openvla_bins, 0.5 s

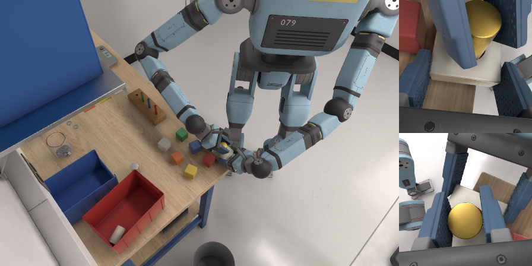R 106 58 1169, 71 52 47, -22 80 -55, 31. L 121 97 1188, -63 -21 75, 69 -58 43, 70. Camera 1057, 4 -56 -83

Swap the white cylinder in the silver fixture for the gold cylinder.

129 127 126 128 128 128 123 131 127 122 128 128 128 230
